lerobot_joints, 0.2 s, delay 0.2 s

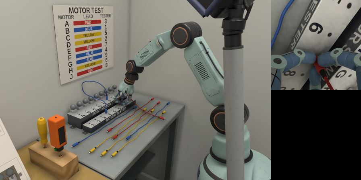R joints 11 21 99 15 30 -22, 560 -84 45, 35 3 -94, 94 1 35, 8, tips 0 -9 141, 11 5 132, -13 6 133. Torso joints 136. Base. Camera -106 853 587, 48 -79 -37, -85 -53 3
{"j1.pos": 10.7, "j2.pos": 20.6, "j3.pos": 99.0, "j4.pos": 14.6, "j5.pos": 29.7, "j6.pos": -22.1, "grip.pos": 5, "thumb_x.pos": 0.0, "thumb_y.pos": -9.0, "thumb_z.pos": 141.5, "index_x.pos": 11.2, "index_y.pos": 5.3, "index_z.pos": 132.5, "middle_x.pos": -12.7, "middle_y.pos": 6.1, "middle_z.pos": 132.7, "t1.pos": 135.6, "forward.pos": 0.0, "left.pos": 0.0, "turn_left.pos": 0.0}

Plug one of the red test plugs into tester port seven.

{"j1.pos": 9.5, "j2.pos": 25.7, "j3.pos": 87.1, "j4.pos": 5.7, "j5.pos": 46.0, "j6.pos": -13.4, "grip.pos": 23, "thumb_x.pos": 0.0, "thumb_y.pos": -24.8, "thumb_z.pos": 136.5, "index_x.pos": 20.7, "index_y.pos": 11.2, "index_z.pos": 132.6, "middle_x.pos": -22.4, "middle_y.pos": 12.3, "middle_z.pos": 132.8, "t1.pos": 135.6, "forward.pos": 0.0, "left.pos": 0.0, "turn_left.pos": 0.0}
